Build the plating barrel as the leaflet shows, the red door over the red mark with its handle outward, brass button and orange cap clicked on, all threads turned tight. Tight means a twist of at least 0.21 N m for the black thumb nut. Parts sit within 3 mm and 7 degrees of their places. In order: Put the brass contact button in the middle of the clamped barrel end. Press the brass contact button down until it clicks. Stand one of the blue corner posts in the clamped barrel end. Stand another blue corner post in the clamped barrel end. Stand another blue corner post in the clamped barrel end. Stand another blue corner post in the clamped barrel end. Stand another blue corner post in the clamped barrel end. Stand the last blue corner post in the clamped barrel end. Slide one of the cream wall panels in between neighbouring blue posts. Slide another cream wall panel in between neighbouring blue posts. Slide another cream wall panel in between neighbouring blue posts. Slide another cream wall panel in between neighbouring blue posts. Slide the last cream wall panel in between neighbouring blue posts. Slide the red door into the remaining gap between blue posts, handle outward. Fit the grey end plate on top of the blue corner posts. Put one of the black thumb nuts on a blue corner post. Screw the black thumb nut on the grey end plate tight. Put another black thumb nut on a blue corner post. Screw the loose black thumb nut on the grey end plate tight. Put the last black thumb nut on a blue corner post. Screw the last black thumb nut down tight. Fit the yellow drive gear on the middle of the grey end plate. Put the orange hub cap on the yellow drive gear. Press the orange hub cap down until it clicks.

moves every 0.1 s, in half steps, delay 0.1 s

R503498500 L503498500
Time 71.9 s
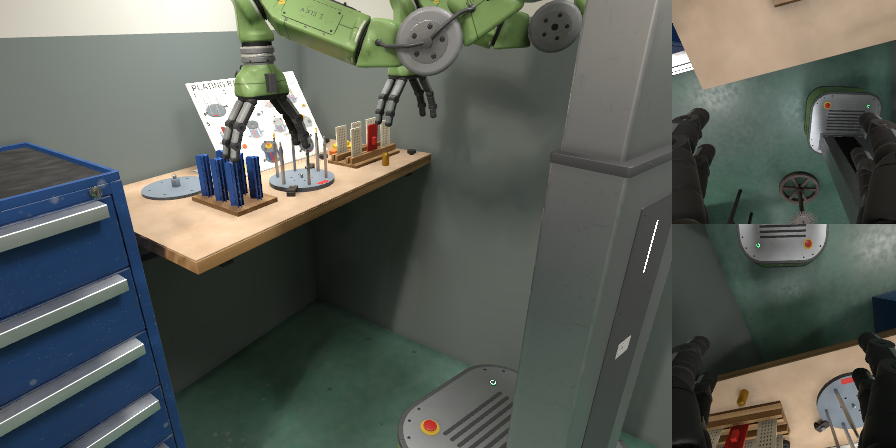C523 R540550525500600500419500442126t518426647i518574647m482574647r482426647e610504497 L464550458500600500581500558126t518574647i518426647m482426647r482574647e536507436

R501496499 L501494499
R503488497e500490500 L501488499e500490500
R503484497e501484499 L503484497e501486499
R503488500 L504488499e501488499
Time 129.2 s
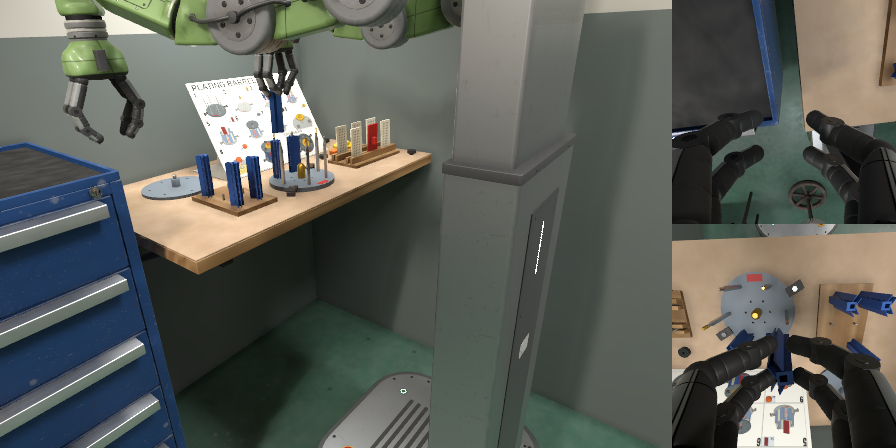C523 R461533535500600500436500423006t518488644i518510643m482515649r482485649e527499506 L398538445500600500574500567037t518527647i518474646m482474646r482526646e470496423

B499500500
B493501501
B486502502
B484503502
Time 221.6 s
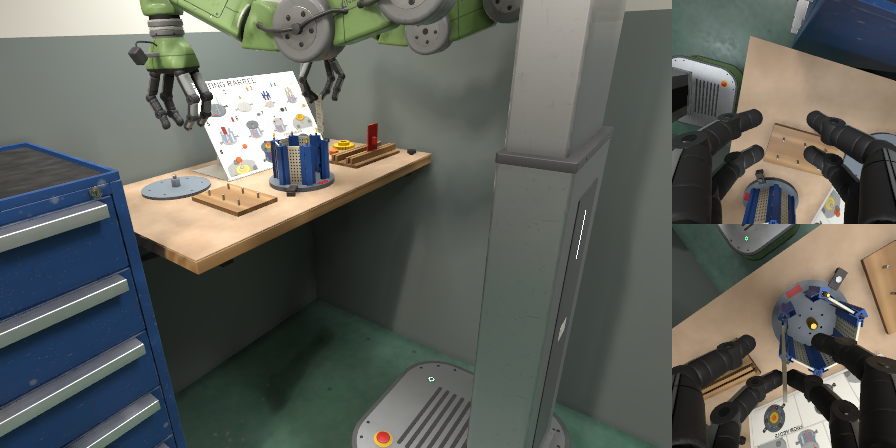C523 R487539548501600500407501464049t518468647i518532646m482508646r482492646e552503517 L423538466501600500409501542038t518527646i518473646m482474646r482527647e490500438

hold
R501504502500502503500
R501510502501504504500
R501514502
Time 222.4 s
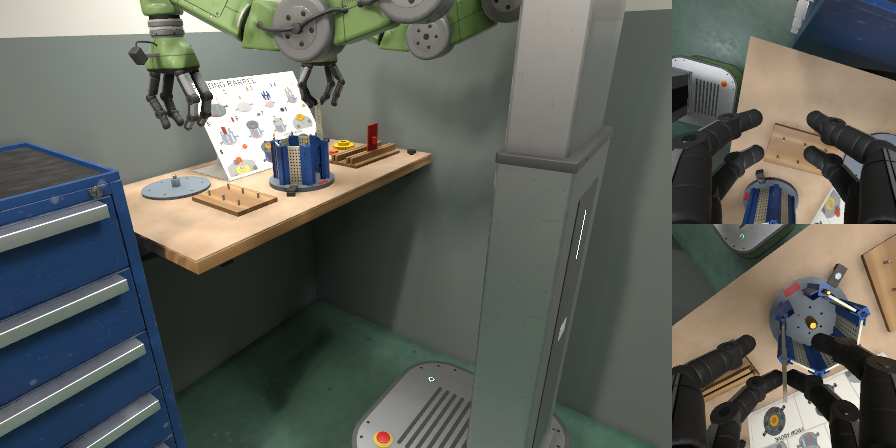C523 R486543549499600500406499466049t518468647i518532646m482508646r482492646e552506517 L423538466501600500409501542038t518527646i518473646m482474646r482527647e490500438

Re498500501
hold
hold
R503520500
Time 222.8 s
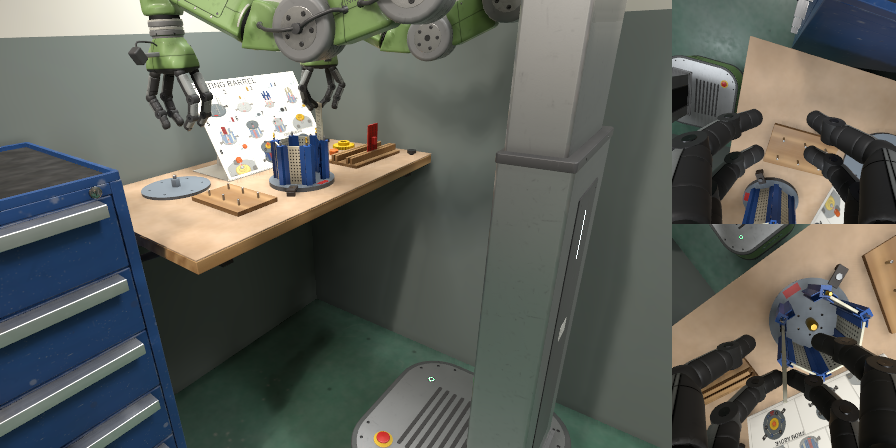C523 R486544549499600499406499466049t518468647i518532646m482508646r482492646e553506517 L423538466501600500409501542038t518527646i518473646m482474646r482527647e490500438

R503544500500498500500
R503564500
R501570502
R503574500
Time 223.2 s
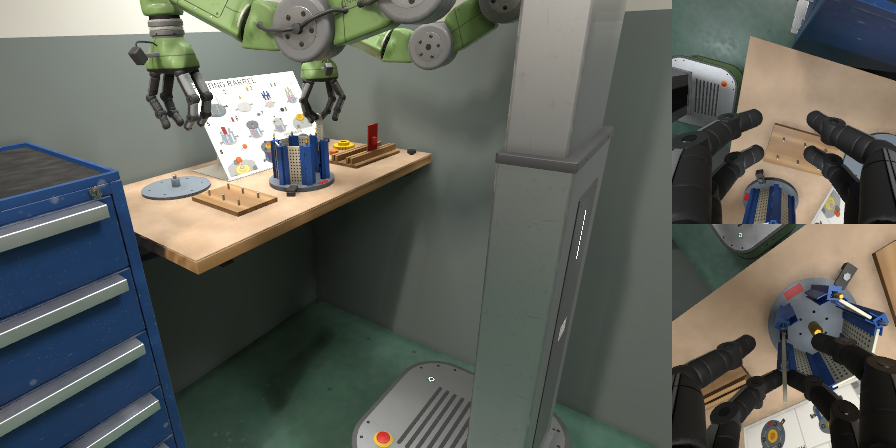C523 R486554549499600499406499465049t518468647i518532646m482508646r482492646e554511516 L423538466501600500409501542038t518527646i518473646m482474646r482527647e490500438

R502568499501500502500
R503552498
R502534499
R503518500
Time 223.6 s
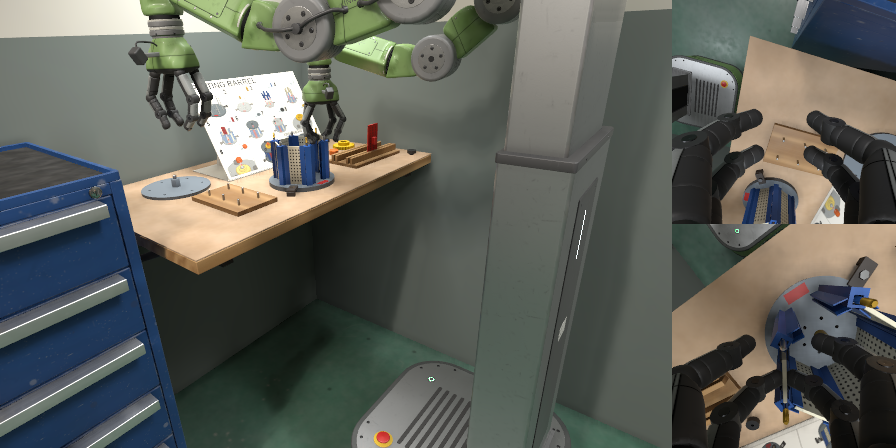C523 R486567549499600500406499465049t518468647i518532646m482508646r482492646e555517516 L423538466501600500409501542038t518527646i518473646m482474646r482527647e490500438

hold
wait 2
Rm500497499r500503499
R502498499m500499500r500501500
R502492499t500499500i500501500m500501500r500499500
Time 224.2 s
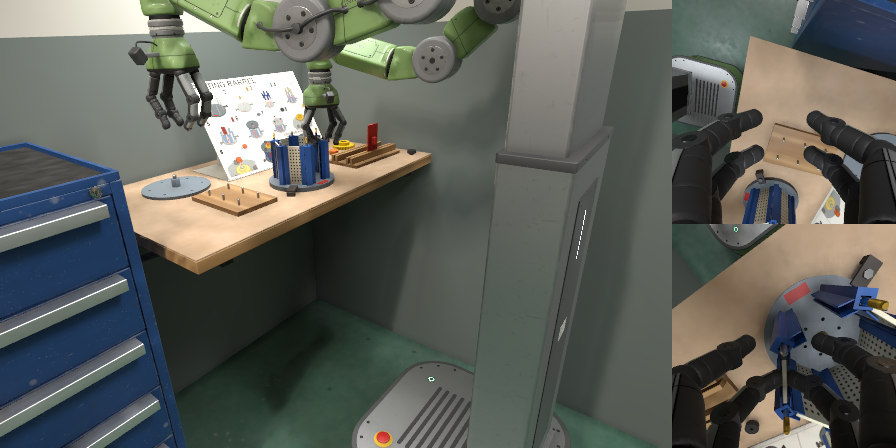C523 R486569549499600500406499465049t518468647i518532646m482508646r482492646e556518515 L423538466501600500409501542038t518527646i518473646m482474646r482527647e490500438

R503482500t500498500i500502500m500501500r500499500
R504462502500498500500t500497500i500503500m500502499r500498499
R508448507500492500500t500497500i500503500m500502500r500498500
R519454521500476500500t500494500i500506500m500507500r500493500
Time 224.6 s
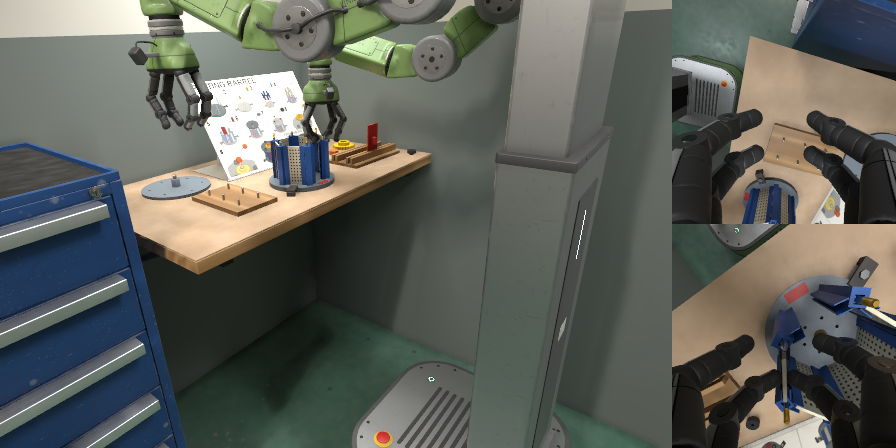C523 R487565549499600500407499464051t518466647i518533646m482510646r482490646e555517516 L423538466501600500409501542038t518527646i518473646m482474646r482527647e490500438

R533472538500456500500t500496500i500504500m500513500r500487500
R549488561502432499500t500499500i500501500m500518500r500482500
R562494581502414499500t500503500i500498500m500517500r500483500
R571498592502402499500t500504500i500496500
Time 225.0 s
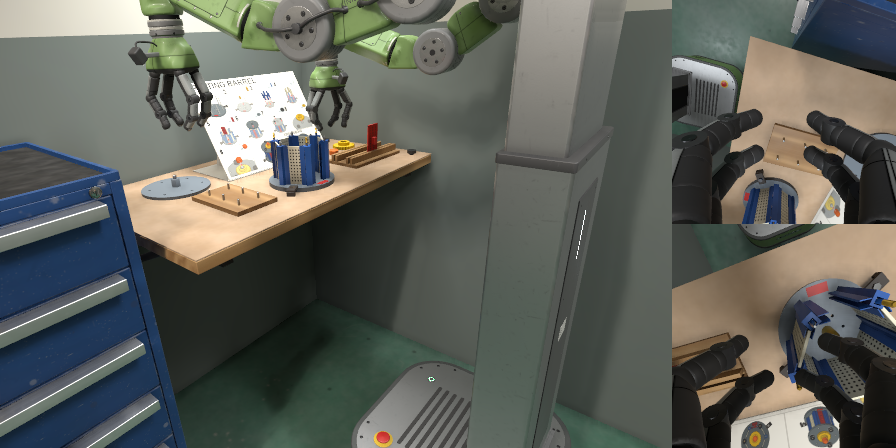C523 R492558557499600500421499438060t518462647i518538646m482521646r482480646e557513518 L423538466501600500409501542038t518527646i518473646m482474646r482527647e490500438

R572500594502398499500t500505500i500496500
R572500594503396500500i500496500
R573500592503394500500
R575500594503394498500
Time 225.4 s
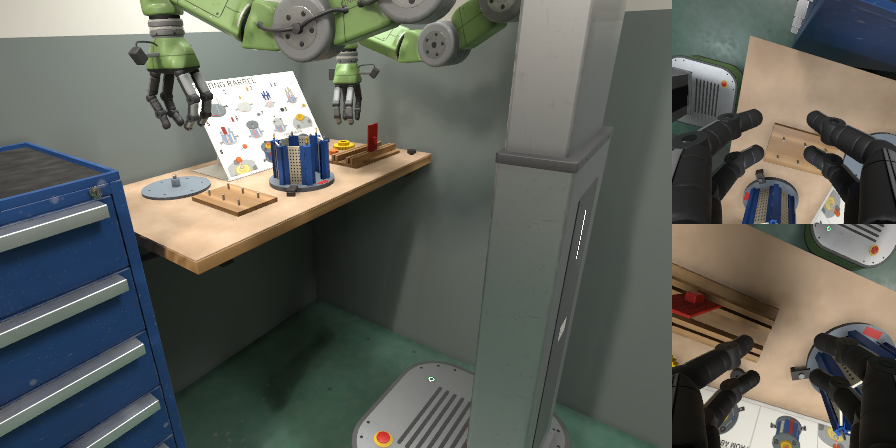C523 R507558576499600499481499402051t518467647i518534647m482532646r482468646e561510523 L423538466501600500409501542038t518527646i518473646m482474646r482527647e490500438

R572500594503396498500
R566502586503404500500
R559502574503418500500
R541500552504440499500
